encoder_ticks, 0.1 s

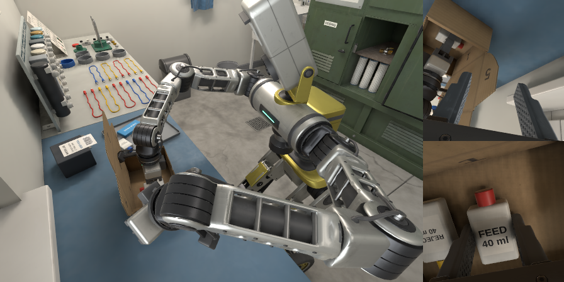R joints 105 7 -108 71 -74 77 -122, 518 -3 819, 9 1 -100, 4 -100 -1, 41. L joints 121 55 -102 80 -52 74 -34, 530 240 1018, 31 -56 -77, 87 50 -1, 50. Torso joints 243. Base. Camera 495 536 1428, -25 -72 -64, -94 34 -2
3244,2131,817,2853,1203,2928,661,41,3430,2678,889,2964,1455,2891,1656,50,243,0,0,2048

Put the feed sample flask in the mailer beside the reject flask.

3244,2131,818,2853,1203,2928,661,56,3430,2679,889,2963,1455,2891,1656,50,243,0,0,2048
